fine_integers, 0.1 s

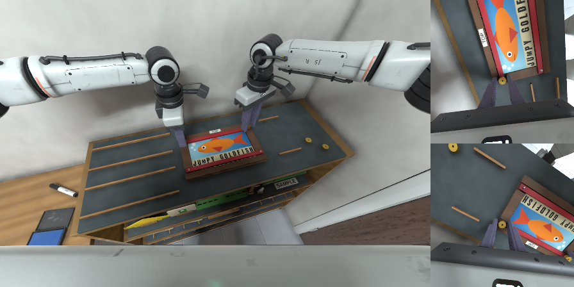R 543 -121 46, 0 0 -100, -60 80 0, 28. L 478 112 47, 0 0 -100, -99 -17 0, 28. Base. Head 0 54. Camera 143 0 489, 58 0 -81, 0 -100 0
54346,-12138,4647,-9940,29765,1,2786,47765,11205,4716,23988,-20278,52,2774,0,0,0,-6,9476

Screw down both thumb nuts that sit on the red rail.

54346,-12138,4647,-11865,29052,5,1386,47664,11204,4716,25265,-18667,53,1374,-15,1,3,-33,9464
